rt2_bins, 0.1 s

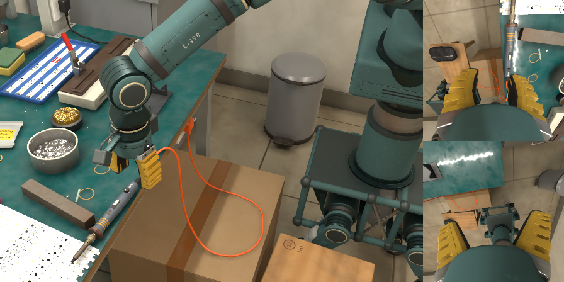R 537 3 240, 0 0 -100, 0 -100 0, 87. L 523 629 120, 0 -1 -100, 96 -27 0, 50. Camera 195 1219 753, 23 -73 -64, -95 -32 3

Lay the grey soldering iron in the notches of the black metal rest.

0 128 128 128 128 128 128 1 139 130 117 127 128 142 113
